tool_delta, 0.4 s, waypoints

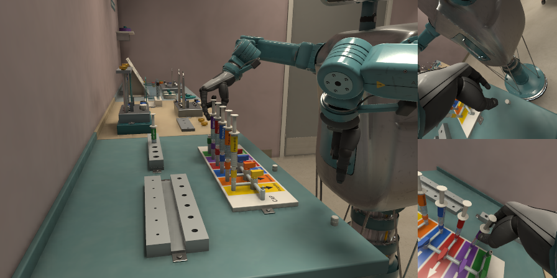R 13 192 958, -1 96 -28, -98 -6 -19, 4, tips 17 34 123, 16 61 125, 7 45 63. L 248 223 588, 0 100 0, -32 0 -95, 16, tips 15 -25 125, 16 -69 125, 6 -43 74. Base. Camera 335, 0 26 96, 100 0 0

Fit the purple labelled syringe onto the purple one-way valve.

R501500497500500500511t500489500i500510500m500499504 L500500500500500500501t500500500i500501499m500500500 B500500500
